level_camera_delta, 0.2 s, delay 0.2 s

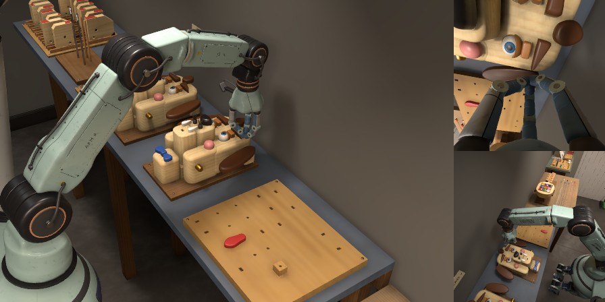R 66 839 1225, 0 100 0, 96 0 28, 0, tips 0 -5 146, 5 3 146, -5 3 146. Base. Camera 957, 1 59 80, 100 -2 0

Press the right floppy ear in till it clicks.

R511532491500516500500t500507495i491494493m509493493 B500500500
